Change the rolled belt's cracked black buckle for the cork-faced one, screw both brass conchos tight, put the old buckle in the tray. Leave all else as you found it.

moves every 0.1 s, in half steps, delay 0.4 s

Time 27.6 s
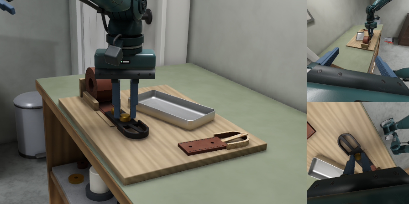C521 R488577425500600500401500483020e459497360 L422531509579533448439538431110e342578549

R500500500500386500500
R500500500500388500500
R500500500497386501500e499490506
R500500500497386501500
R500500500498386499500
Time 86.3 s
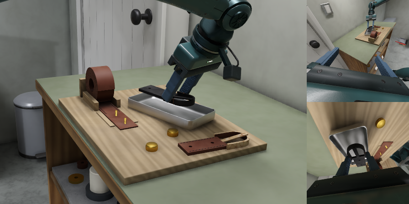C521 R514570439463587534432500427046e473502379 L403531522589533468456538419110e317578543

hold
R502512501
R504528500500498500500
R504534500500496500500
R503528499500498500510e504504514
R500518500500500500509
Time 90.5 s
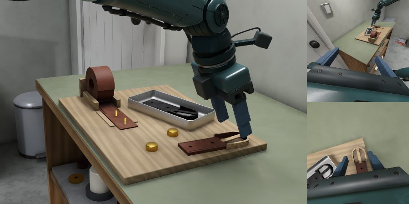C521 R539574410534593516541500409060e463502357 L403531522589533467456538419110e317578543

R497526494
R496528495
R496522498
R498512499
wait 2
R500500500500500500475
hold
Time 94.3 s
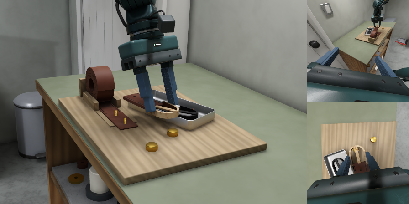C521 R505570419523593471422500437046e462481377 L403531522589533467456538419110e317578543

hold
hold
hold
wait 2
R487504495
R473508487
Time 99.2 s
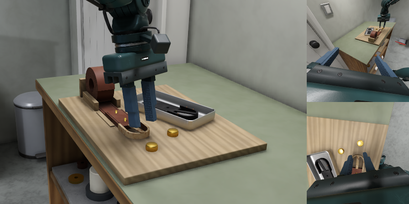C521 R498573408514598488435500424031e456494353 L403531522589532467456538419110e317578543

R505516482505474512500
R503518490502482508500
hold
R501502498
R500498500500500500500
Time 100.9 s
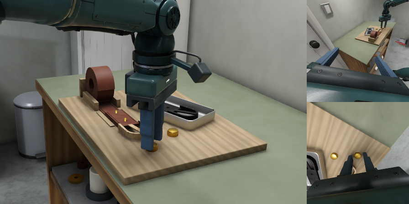C521 R502579400500600500464500407031e454509343 L403531522589533467456538419110e317578543

R500500500
hold
hold
hold
hold
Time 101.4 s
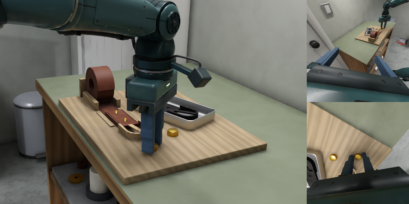C521 R502580400500600500464500407027e454510344 L403531522589533467456538419110e317578543

R499480502
R496460507500498500500
R484456532500494500500
R472466560500492500500
R466478575500492500500
R464486578500494500500
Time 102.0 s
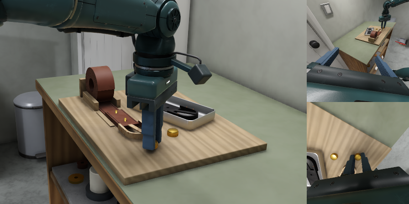C521 R502578400500600500464500407019e454509344 L403531522589533467456538419110e317578543

R469492569502494501500
R474494556
R482498540502496501500
R486502529
R493502517
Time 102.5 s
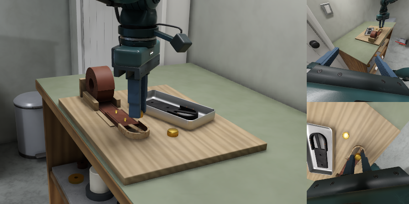C521 R494571417501600499470499405019e458498352 L403531522589533468456538419110e317578543

hold
R500500500
hold
hold
hold
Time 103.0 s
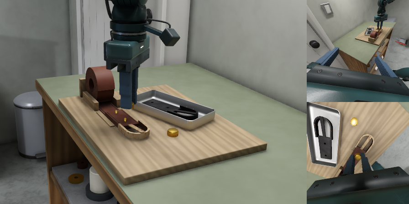C521 R490571425500600500472500404019e460492360 L403531522589533467456538419110e317578543

hold
R495512502
R489522503
R490526501
R495520502
R497514501
R500510500
R500508500
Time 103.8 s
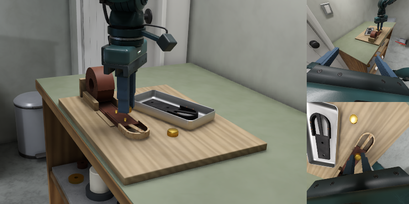C521 R489574425500600500472500404019e461493360 L403531522589533467456538419110e317578543

R500506500500506500500
R500504500500544500500
R500500500501588498500
R500500500501610498500
R500500500500612500500
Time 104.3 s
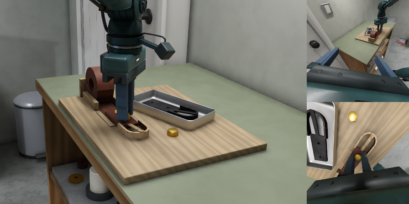C521 R488577425500600500472500404020e462493361 L403531522589533467456538419110e317578543

R500500500502614501500
R500500500501614498500
R500500500501614498500
R500500500501612498500
R500500500501612498500
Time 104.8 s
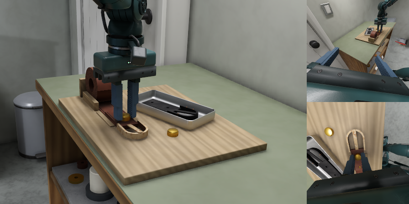C521 R488577425500600500416500446020e461489363 L403531522589533467456538419110e317578543

R500500500501614498500
R503500499500612500500
R503500499500612500500e497482519
R500500500498612499500e501498503
R500500500499614497500e499498502
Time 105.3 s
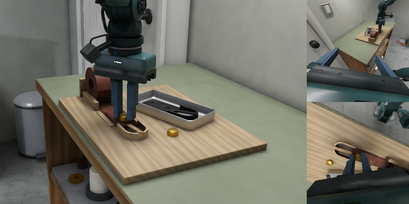C521 R488577425500600500416500554020e459482368 L403531522589533467456538419110e317578543

R500500500501614498500e499498502
R500500500500614500500e501502498
R500500500500612500500e500500500
R500500500501614498500e499498502
R500500500501612498500e500498500
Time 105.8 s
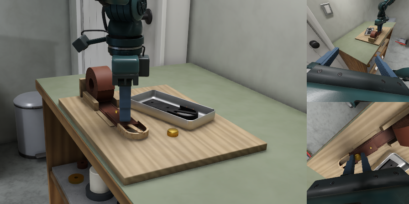C521 R488577425500600500502500600020e458479371 L403531522589533467456538419110e317578543

R500500500503614499500e498494504
R500500500502614501500
R500500500500606500510
R500500500500568500506
hold
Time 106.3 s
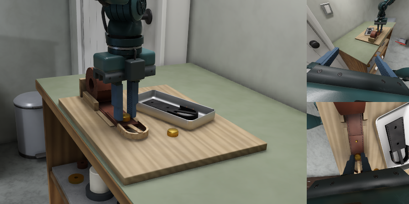C521 R488577425501600500586500550020e458479372 L403531522589533467456538419110e317578543

R500500500500504500500
R500500500500492500500
R500500500500454500500
R500500500500412500500
R500500500500390500500
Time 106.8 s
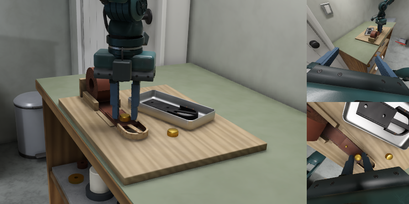C521 R488577425500600500600500491026e457474376 L403531522589533467456538419110e317578543

R500500500500388500500e511538463
R500500500498388499500
R500502500498386499500
R500500500499386502500
R500500500499386502500
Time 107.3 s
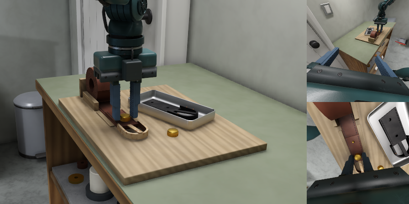C521 R488577425500600500591500542026e458479371 L403531522589533467456538419110e317578543

R500500500500388500500
R500500500500388500500
R502500501500386500500
R500500500498386499500
R500500500498386499500e505524487
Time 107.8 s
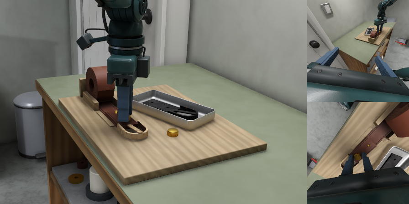C521 R488577425500600500501500600026e461487365 L403531522589533467456538419110e317578543

R500500500499388502500
R502500501499388502500
R500500500500388500500
R500500500500388500500
R500500500500386500500
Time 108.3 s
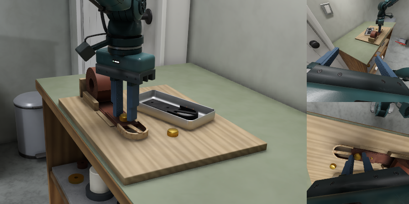C521 R488577425500600500415500552026e462493361 L403531522589533467456538419110e317578543

R500500500499386502500
R497500501497388501500e503516495
R500500500498388499500
R500500500500388500500
R500500500499386502500
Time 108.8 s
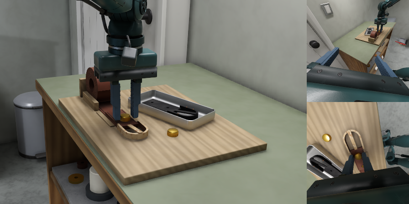C521 R488577425500600500411500454026e463497359 L403531522589533467456538419110e317578543

R500500500499386502500
R500500500500388500500
R500500500500386500500
R500500500498388499500e503510499
R502498501498394499500
